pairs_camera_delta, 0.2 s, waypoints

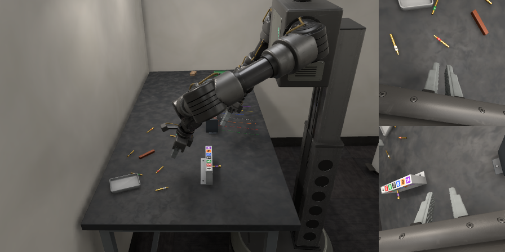R 160 -13 1446, -45 88 15, 5 -14 99, 30. L -63 116 1282, -33 71 62, 15 -61 78, 13. Base. Camera 835, -4 -87 -50

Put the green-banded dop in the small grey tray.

R: position x=-1 y=+0 z=+0 | L: position x=-43 y=+17 z=+2 rotation rx=-1.6 ry=+1.7 rz=+3.1 | base forward=+0 left=+0 turn_left=+0.0
